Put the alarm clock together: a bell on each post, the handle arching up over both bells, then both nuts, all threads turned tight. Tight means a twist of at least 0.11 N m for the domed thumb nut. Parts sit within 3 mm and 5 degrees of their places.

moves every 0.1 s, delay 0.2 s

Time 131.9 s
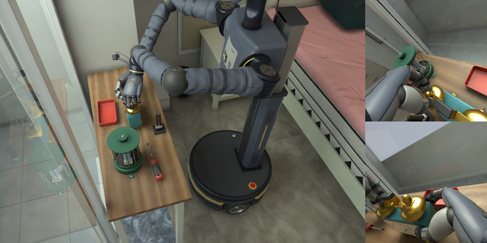C550 R439759509524546415404500473052t515513624i525580626m507580625r490543556l478542551e487700616 L447743481500600500529500596013t515468625i524440626m507440626r490460566l479461560e496673440

Lt501494498i499502498m500503498r500500499
Lt501488497i498502498m499504497r500500498l500500498
Lt501486497m499505498r500500497l501500497
L499499500501514500500t501489498i499503499r500500497
L499499499501533500500t501491498i499504499r500500497l501499497e509488478
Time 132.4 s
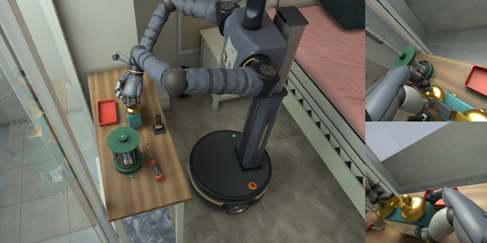C550 R439759509524546415404500473052t515513624i525580626m507580625r490543556l478542551e487699616 L447743481500600500529500596010t515468624i524444625m506442625r490460566l479461559e496673440

L500500499500545500500r500500497
L501500499500548500500t501490497i499505498r500500497l500500498
Rt499530493i498486498 L501500499500549500500t500489497r499500497l500500498e519495460
L501500499500549500500t499488496i499506498m500505498l500500498
L500500499501549500500t499487496r500499497l500499498e522501462
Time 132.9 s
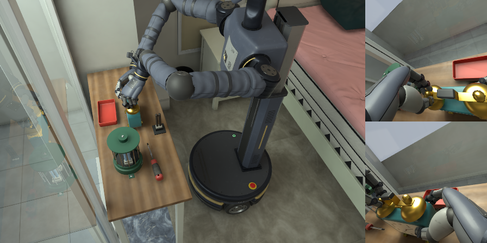C550 R439759509524546415404500473052t515513624i525580626m507580625r490543556l478542551e487700616 L447743481500600500577500563009t516467625i524443626m506442625r491460561l479460555e501669428

L500500499501549500500i499507498r500499498l500499498
L500499499501545501500r500499498
L500500499501540501500e515499481
L500500499500535500500r500499499l500499499
L500499499500521500500
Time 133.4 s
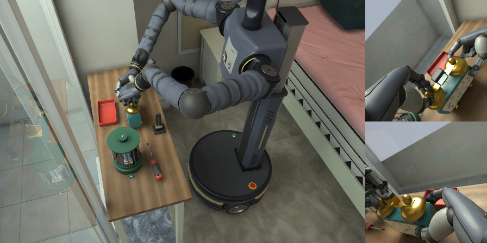C550 R439759509524546415404500473052t515513624i524580626m507580625r490543556l478542551e487700616 L447743481500600500598500480009t516466624i524443626m506442625r490459557l479459552e511670409

hold
L499500499501501500500t498489496r499498499
hold
hold
L500500499500492500500t498491497i498505498m500504498e499494504
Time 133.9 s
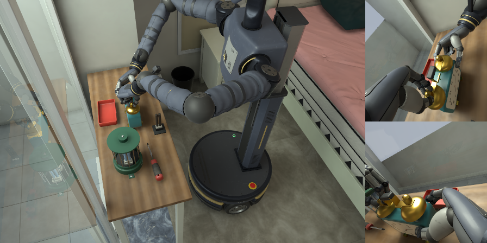C550 R439759509524546415404500473052t515513624i524580626m507580625r490543556l478542551e487700616 L447743481500600500586500449009t516466624i524443626m506442625r490458556l478458551e514670406

L500500499500483499500t499497499i499502499m500501499
L500500500499469499500t500501500i500499500m500499500r500501500e491500511
L500500500499457500500t501502500i500498500m500498500
L499500500500450500500t501503500i500497500m500497500e480497529
L499500500500446500500t501504500i500496500m500496500
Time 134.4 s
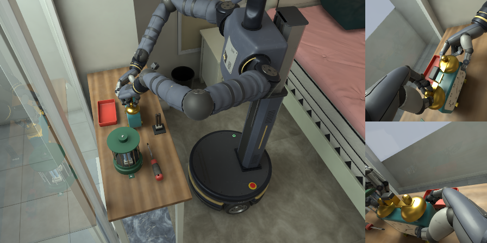C550 R439759509524546415404500473052t515513624i524580625m507580625r490543556l478542551e487700616 L447743481501600500596499473010t515467624i524442626m506441626r490457556l478458551e512669409

L499500501499444500500t500505500i500494500m500496500r500501504l501502502e476498543
L500500502499444500500t500503500i500495500r500501503l500501502
L500500502500444499500t499500500i499498500r500501507l501502505e479506547
L500501501500444499500l500500504
L500500501499460499500l500501503
